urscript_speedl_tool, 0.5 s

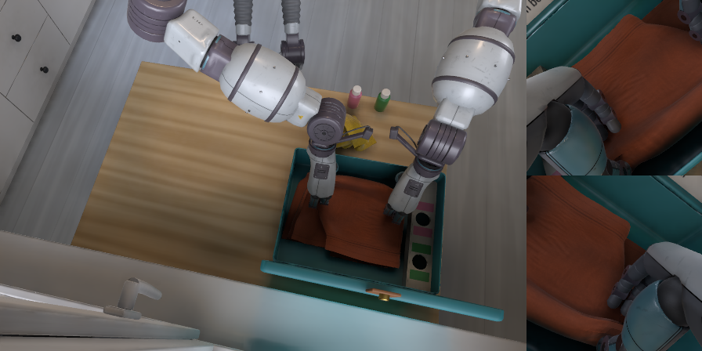R 119 1067 401, 5 97 24, -20 25 -95, 40, tips 22 28 153, 30 88 154, 6 88 155. L 315 1069 361, 10 97 23, 37 -25 90, 40, tips 21 -28 153, 30 -88 154, 6 -88 155. Camera 1873, -4 93 37, 100 4 0

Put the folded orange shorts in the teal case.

speedl(in_tool([0.000, -0.035, -0.119, -0.16, 0.00, -0.02]), a=5) # right
rq_move(171) # right
set_thumb([0.000, 0.000, 0.000]) # right
set_index([0.000, 0.000, 0.000]) # right
set_middle([0.000, 0.000, 0.000]) # right
speedl(in_tool([0.001, 0.033, -0.118, 0.18, 0.00, 0.00]), a=5) # left
rq_move(170) # left
set_thumb([0.000, 0.000, 0.000]) # left
set_index([0.000, 0.002, 0.000]) # left
set_middle([0.000, 0.000, 0.000]) # left
